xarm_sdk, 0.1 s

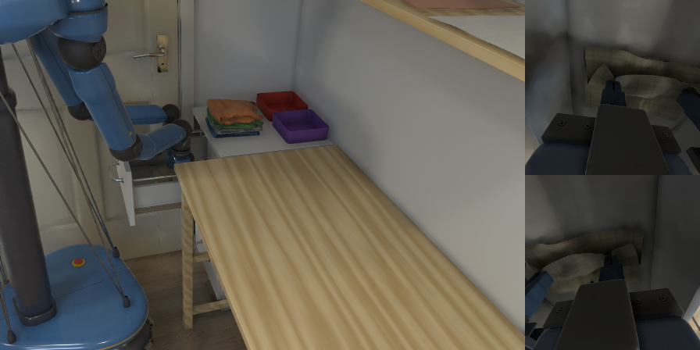R 466 4 604, 0 0 -100, -27 -96 0, 2. L 495 138 604, 1 0 -100, -27 -96 0, 2. Base. Camera -310 -1453 1665, 53 67 -52, 81 -59 7
right.set_servo_cartesian([466.2, 3.9, 604.5, -180.0, 0.1, -15.8])
right.set_gripper_position(14)
left.set_servo_cartesian([495.2, 138.4, 604.1, -179.9, -0.3, -15.6])
left.set_gripper_position(16)
base.move(0.0, 0.0, 0.0)

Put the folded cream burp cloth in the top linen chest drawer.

right.set_servo_cartesian([465.8, 1.9, 610.6, -180.1, 0.1, -15.8])
right.set_gripper_position(0)
left.set_servo_cartesian([496.0, 139.2, 610.6, -180.0, -0.3, -15.5])
left.set_gripper_position(22)
